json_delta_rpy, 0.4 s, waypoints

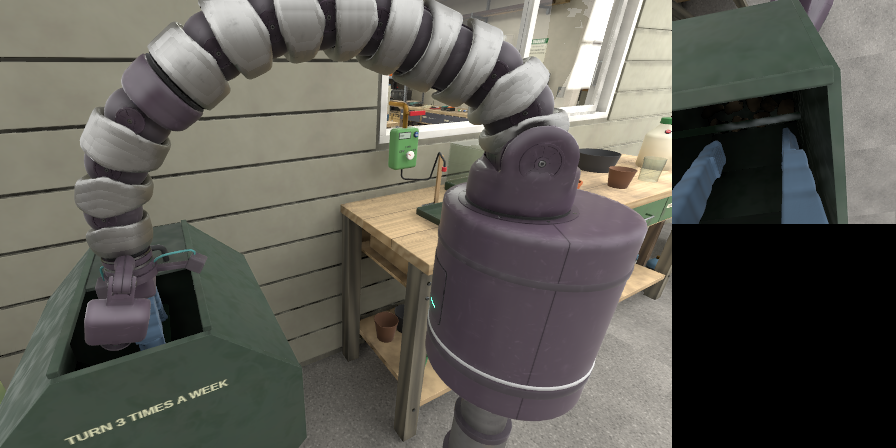R 607 225 103, 1 0 -100, -62 78 -1, 96. Camera 217 581 545, 19 -89 -41, -98 -20 -1

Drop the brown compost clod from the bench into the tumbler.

{"arm": {"position": {"x": -0.5, "y": 0.3, "z": 124.9}, "rotation": {"roll": -0.2, "pitch": 0.4, "yaw": 0.1}}}
